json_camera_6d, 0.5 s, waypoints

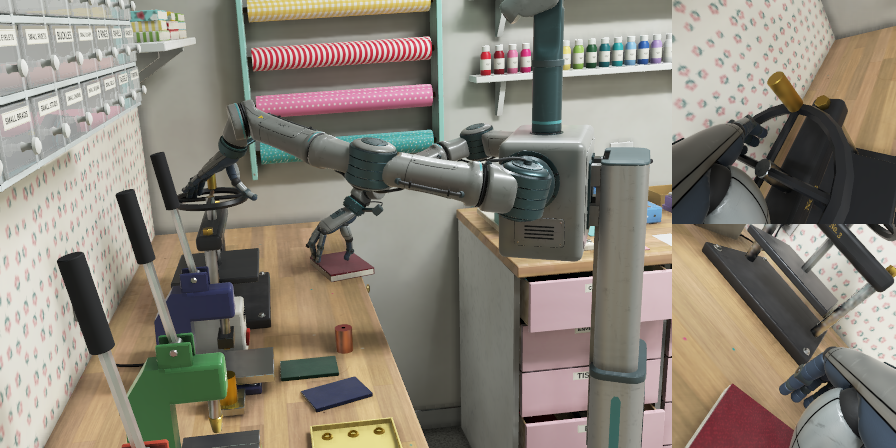R -11 88 1909, -4 95 31, -95 5 -30, 68, tips 16 6 122, 21 88 123, 4 90 123, -13 91 119, -29 103 98. L -259 -53 1667, 14 95 30, 87 3 -50, 93, tips 14 36 105, 21 -130 99, 4 -132 103, -15 -131 100, -32 -124 76. Camera 1515, -6 -96 -27
{"right": {"position": [-0.011, 0.088, 1.909], "rotation": [0.300, 0.309, -0.903, -0.953, 0.052, -0.298], "gripper": 0.068, "thumb": [0.016, 0.006, 0.122], "index": [0.021, 0.088, 0.123], "middle": [0.004, 0.090, 0.123], "ring": [-0.013, 0.091, 0.119], "little": [-0.029, 0.103, 0.098]}, "left": {"position": [-0.259, -0.053, 1.667], "rotation": [0.479, -0.325, 0.815, 0.867, 0.032, -0.497], "gripper": 0.093, "thumb": [0.014, 0.036, 0.105], "index": [0.021, -0.130, 0.099], "middle": [0.004, -0.132, 0.103], "ring": [-0.015, -0.131, 0.100], "little": [-0.032, -0.124, 0.076]}}

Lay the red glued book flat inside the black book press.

{"right": {"position": [0.001, 0.085, 1.927], "rotation": [0.327, 0.305, -0.894, -0.945, 0.119, -0.305], "gripper": 0.093, "thumb": [0.015, -0.026, 0.115], "index": [0.021, 0.122, 0.106], "middle": [0.004, 0.123, 0.111], "ring": [-0.013, 0.126, 0.106], "little": [-0.030, 0.119, 0.084]}, "left": {"position": [-0.259, -0.052, 1.665], "rotation": [0.464, -0.329, 0.823, 0.875, 0.024, -0.483], "gripper": 0.093, "thumb": [0.015, 0.037, 0.105], "index": [0.021, -0.130, 0.099], "middle": [0.004, -0.132, 0.103], "ring": [-0.018, -0.127, 0.103], "little": [-0.032, -0.124, 0.076]}}
